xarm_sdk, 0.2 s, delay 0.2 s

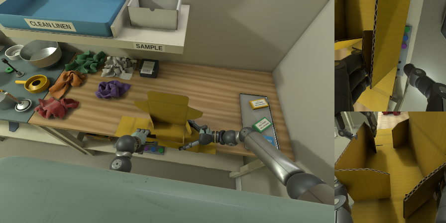R 448 -33 46, 7 95 -31, 100 -7 1, 126, tips 0 -79 144, 23 84 142, 0 81 143, -23 81 144. L 384 169 46, 43 -8 -90, -90 -2 -43, 42, tips 0 31 145, 23 -28 146, 0 -29 147, -23 -29 147. Base. Head 8 59. Camera 119 8 814, 51 8 -86, 15 -99 0
right.set_servo_cartesian([447.7, -32.8, 45.6, 178.7, -72.2, 87.2])
right.set_gripper_position(850)
right.move_thumb(0.0, -78.7, 143.7)
right.move_index(23.0, 83.6, 142.5)
right.move_middle(0.0, 81.3, 142.9)
right.move_ring(-23.0, 80.7, 143.9)
left.set_servo_cartesian([383.6, 169.0, 46.4, -154.4, -4.5, -90.6])
left.set_gripper_position(285)
left.move_thumb(0.0, 30.8, 145.3)
left.move_index(23.0, -28.1, 146.3)
left.move_middle(0.0, -29.1, 146.7)
left.move_ring(-23.0, -29.1, 146.7)
base.move(0.0, 0.0, 0.0)
head.move(8.4, 58.9)

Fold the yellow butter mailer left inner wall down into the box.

right.set_servo_cartesian([448.3, -32.3, 43.8, 178.6, -72.0, 87.1])
right.move_thumb(0.0, -60.5, 151.1)
right.move_index(23.0, 71.3, 148.3)
right.move_middle(0.0, 69.4, 147.8)
right.move_ring(-23.0, 69.3, 148.6)
left.set_servo_cartesian([387.8, 239.1, 65.3, -152.0, 1.7, -87.2])
left.set_gripper_position(364)
left.move_thumb(0.0, 36.5, 145.3)
left.move_index(23.0, -34.9, 146.3)
left.move_middle(0.0, -34.7, 146.6)
left.move_ring(-23.0, -34.7, 146.6)
base.move(0.0, -0.1, 0.0)
